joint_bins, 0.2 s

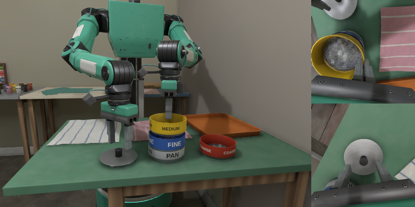R joints 57 12 -53 43 -133 84 -104, 759 -191 56, 0 -1 -100, -80 -60 0, 60. L joints 59 -5 -52 46 40 -93 -74, 721 -20 119, 0 0 -100, -92 39 0, 3. Torso joints 760. Base. Camera 1328 -256 297, -93 29 -21, 30 96 1

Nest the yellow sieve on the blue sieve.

128 128 128 128 128 128 128 139 127 126 127 123 127 132 126 0 128 128 128 128
